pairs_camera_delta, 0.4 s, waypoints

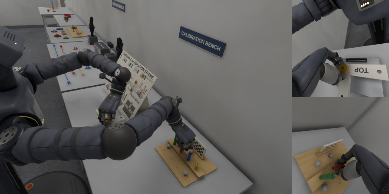R 167 222 814, -8 82 56, 86 34 -38, 5, tips 13 32 125, 24 51 126, 6 53 124, -10 41 57, -22 41 51. L -179 108 836, -7 83 55, 47 -46 76, 18, tips 11 -29 124, 23 -66 126, 6 -59 125, -10 -43 56, -22 -42 51. Base. Camera 683, 8 -83 -55

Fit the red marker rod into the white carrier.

R: position x=-1 y=-4 z=-1 rotation rx=-0.1 ry=+0.0 rz=-0.1 grip=-5 thumb thumb_x=+5 thumb_y=+15 thumb_z=-4 index index_x=-1 index_y=-5 index_z=-2 middle middle_x=+0 middle_y=-3 middle_z=-1 ring ring_x=-1 ring_y=+3 ring_z=-2 little little_x=+0 little_y=+0 little_z=+0 | L: position x=-4 y=-1 z=+4 rotation rx=+0.5 ry=-0.3 rz=+0.1 grip=-14 thumb thumb_x=+4 thumb_y=-5 thumb_z=-1 index index_x=-1 index_y=+6 index_z=-1 middle middle_x=+1 middle_y=+0 middle_z=+0 ring ring_x=+0 ring_y=+0 ring_z=+0 little little_x=+1 little_y=+1 little_z=+0 | base forward=+0 left=+0 turn_left=+0.0
